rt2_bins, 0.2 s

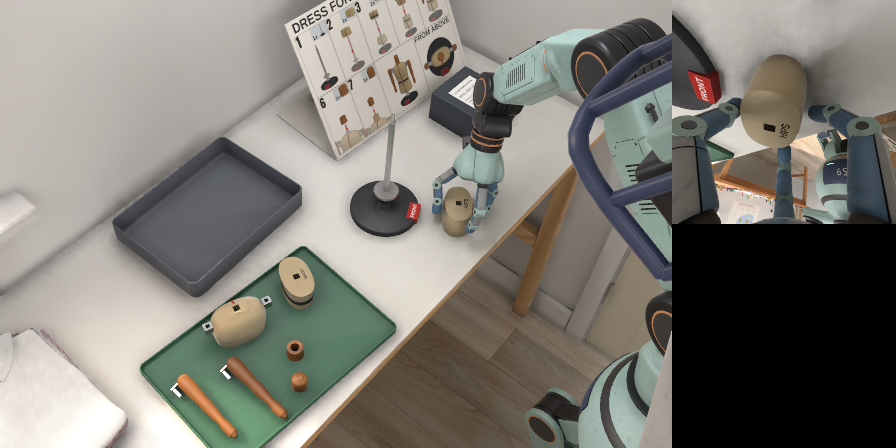R 412 -82 35, -15 37 -92, -94 -33 2, 70, tips 0 -56 147, 34 20 146, -29 17 146. Base. Camera -63 792 1218, 42 -46 -78, -72 -69 1

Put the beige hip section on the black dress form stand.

0 129 125 142 128 128 128 128 128 128 128 128 128 128 128 128 128 128 128 128
